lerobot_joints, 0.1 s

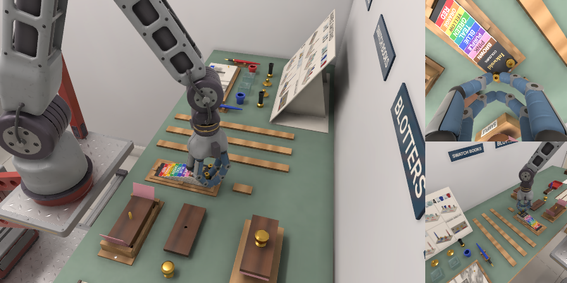R joints -16 17 133 -7 29 -21, 677 97 906, 6 -5 -100, 72 70 1, 8, tips 18 -11 146, 18 13 146, -18 5 143, -18 -6 143. Torso joints 384. Base. Camera 845 -433 1498, -22 73 -65, 96 29 0
{"j1.pos": -16.3, "j2.pos": 16.6, "j3.pos": 132.5, "j4.pos": -7.4, "j5.pos": 28.8, "j6.pos": -21.3, "grip.pos": 7, "thumb_x.pos": 18.4, "thumb_y.pos": -11.4, "thumb_z.pos": 145.9, "index_x.pos": 18.4, "index_y.pos": 12.8, "index_z.pos": 145.8, "middle_x.pos": -18.4, "middle_y.pos": 5.0, "middle_z.pos": 143.4, "ring_x.pos": -18.4, "ring_y.pos": -5.8, "ring_z.pos": 143.3, "t1.pos": 384.0, "forward.pos": 0.0, "left.pos": 0.0, "turn_left.pos": 0.0}

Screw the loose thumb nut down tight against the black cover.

{"j1.pos": -16.1, "j2.pos": 16.5, "j3.pos": 132.6, "j4.pos": -7.4, "j5.pos": 30.6, "j6.pos": 7.2, "grip.pos": 0, "thumb_x.pos": 18.5, "thumb_y.pos": 3.2, "thumb_z.pos": 139.3, "index_x.pos": 18.4, "index_y.pos": -8.8, "index_z.pos": 135.9, "middle_x.pos": -18.4, "middle_y.pos": -9.2, "middle_z.pos": 136.2, "ring_x.pos": -18.4, "ring_y.pos": 8.4, "ring_z.pos": 136.3, "t1.pos": 384.0, "forward.pos": 0.0, "left.pos": 0.0, "turn_left.pos": 0.0}
